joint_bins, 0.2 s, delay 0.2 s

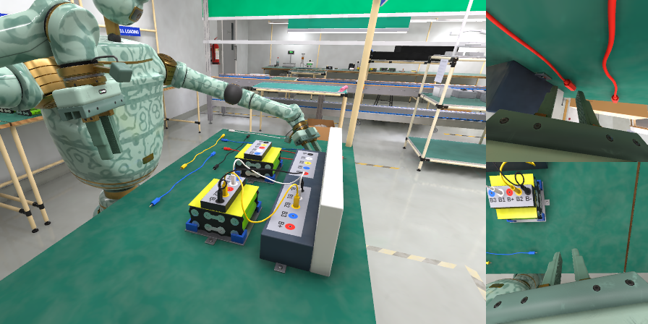R joints 129 84 -95 132 144 -122 80, 370 -348 249, 15 3 -99, 19 -98 0, 21. L joints 74 38 -70 47 120 -46 143, 732 317 29, 60 -44 -67, 58 81 -1, 36. Torso joints 266. Base. Camera 752 -695 431, -29 86 -41, 95 32 1

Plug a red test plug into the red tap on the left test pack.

128 127 128 127 128 128 128 48 126 125 130 122 130 127 123 82 128 128 128 128
